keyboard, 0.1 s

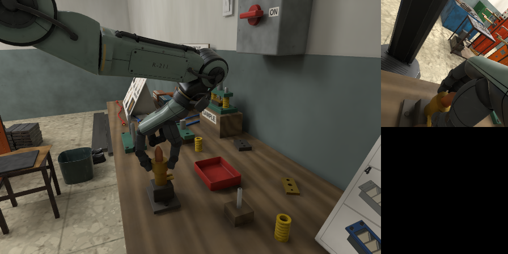R -86 287 511, 0 100 0, -100 0 8, 35, tips 21 29 149, 31 82 150, 8 82 150, -14 52 68. Camera 396, -1 35 94, 100 3 0

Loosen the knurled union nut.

> e8 thumb -1 -1 -1 index 0 1 0 middle 0 1 0
